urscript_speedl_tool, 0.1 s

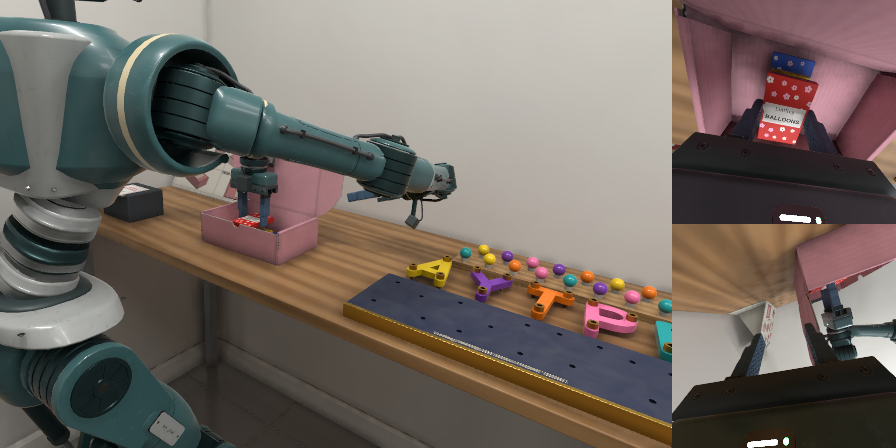R 75 272 1056, -82 35 45, -52 -11 -85, 56. L -182 346 1050, -1 100 -1, 86 0 -52, 56. Base. Camera 408, 2 31 95, 100 -7 0

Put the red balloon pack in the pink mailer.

speedl(in_tool([0.000, 0.000, 0.000, 0.00, 0.00, 0.00]), a=5) # right
rq_move(125) # right
speedl(in_tool([0.001, 0.000, 0.049, 0.00, 0.00, 0.00]), a=5) # left
rq_move(153) # left
set_base([0.000, 0.000, 0.00])
